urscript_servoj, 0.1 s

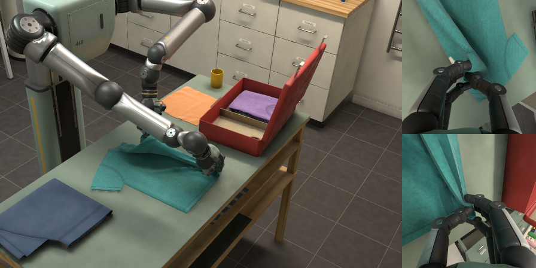R joints 53 -19 31 38 -13 -87 -83, 708 20 38, -1 59 -80, -1 80 59, 0, tips 0 -2 141, 23 0 143, 0 14 149, -23 -4 141. L joints 92 23 -112 122 -49 -27 -111, 441 -31 84, 28 -36 -89, -38 -89 25, 0, tips 0 1 141, 23 1 143, 0 -15 149, -23 4 141. Torso joints 744. Base. Camera 1439 -1213 1190, -44 69 -58, 82 57 5
servoj([0.9172, -0.3343, 0.5453, 0.6629, -0.2319, -1.5195, -1.4424]) # right
rq_move(255) # right
set_thumb([0.000, -0.002, 0.141]) # right
set_index([0.023, 0.000, 0.143]) # right
set_middle([0.000, 0.014, 0.149]) # right
set_ring([-0.023, -0.004, 0.141]) # right
servoj([1.6103, 0.4067, -1.9559, 2.1239, -0.8536, -0.4723, -1.9291]) # left
rq_move(255) # left
set_thumb([0.000, 0.001, 0.141]) # left
set_index([0.023, 0.001, 0.143]) # left
set_middle([0.000, -0.015, 0.149]) # left
set_ring([-0.023, 0.004, 0.141]) # left
set_torso([0.744])
set_base([0.000, 0.000, 0.0000])

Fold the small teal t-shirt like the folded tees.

servoj([0.9189, -0.3395, 0.5134, 0.6573, -0.2207, -1.5093, -1.4292]) # right
rq_move(254) # right
set_thumb([0.000, 0.010, 0.134]) # right
set_index([0.023, -0.003, 0.142]) # right
set_middle([0.000, -0.004, 0.141]) # right
servoj([1.6584, 0.3578, -1.9479, 2.1099, -0.9715, -0.4076, -1.8305]) # left
rq_move(254) # left
set_thumb([0.000, -0.011, 0.134]) # left
set_index([0.023, 0.004, 0.142]) # left
set_middle([0.000, 0.005, 0.141]) # left
set_base([0.000, 0.000, 0.0001])
